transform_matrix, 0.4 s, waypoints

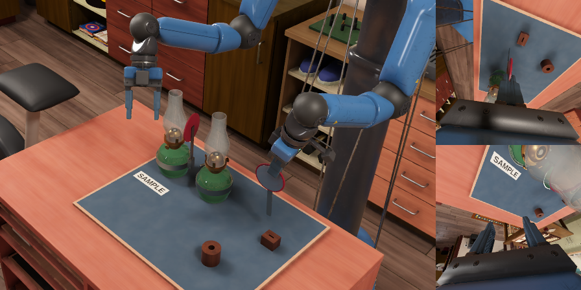R 593 -225 1035, 32 38 -87, -76 65 0, 60. L 460 126 1008, -1 -31 -95, 98 21 -7, 3. Base. Camera 1351 814 1897, -57 -57 -60, -74 67 6
right matrix: -0.562 -0.763 0.321 0.593 -0.662 0.647 0.378 -0.225 -0.496 -0.001 -0.869 1.035; gripper: 0.060
left matrix: -0.218 0.976 -0.005 0.460 0.927 0.205 -0.312 0.126 -0.304 -0.073 -0.950 1.008; gripper: 0.003
base: 0.000 0.000 0.000

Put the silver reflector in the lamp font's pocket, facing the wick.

right matrix: -0.562 -0.763 0.321 0.593 -0.663 0.647 0.376 -0.226 -0.495 -0.001 -0.869 1.035
left matrix: -0.564 0.825 -0.015 0.387 0.802 0.544 -0.245 -0.002 -0.194 -0.150 -0.969 1.028; gripper: 0.000
